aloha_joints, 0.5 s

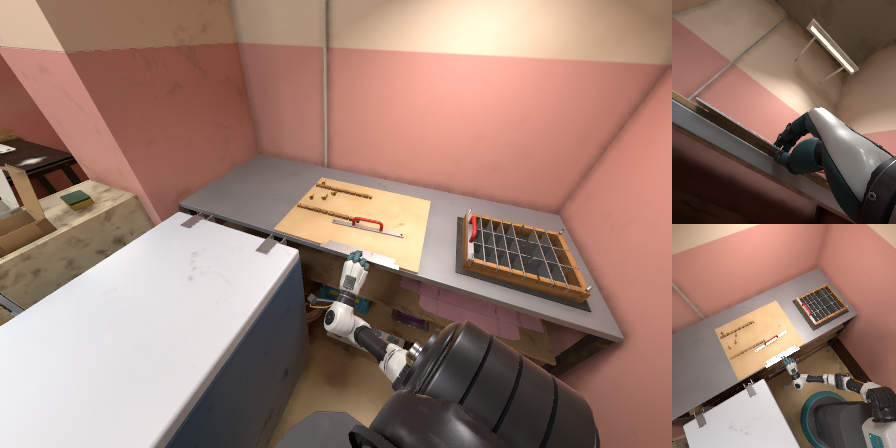R joints 1 22 55 -107 -78 137, 404 -533 15, 38 -91 -19, 7 -18 98, 0, tips 15 39 125, 24 53 125, 6 53 125, -10 40 59, -21 40 53. Torso joints 358. Base. Head -45 38. Camera 66 -66 630, 53 -56 -64, -71 -70 2
[0.026, 0.376, 0.952, -1.867, -1.354, 2.390, 0.00, 0.015, 0.039, 0.125, 0.024, 0.053, 0.125, 0.006, 0.053, 0.125, -0.010, 0.040, 0.059, -0.021, 0.040, 0.053, 0.358, 0.000, 0.000, 0.000, -0.794, 0.665]

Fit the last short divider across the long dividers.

[-0.101, 0.421, 1.374, -1.513, -1.205, 2.006, 0.00, 0.016, 0.049, 0.122, 0.023, 0.048, 0.123, 0.006, 0.051, 0.124, -0.010, 0.042, 0.056, -0.021, 0.041, 0.051, 0.358, 0.000, 0.000, 0.000, -0.793, 0.665]
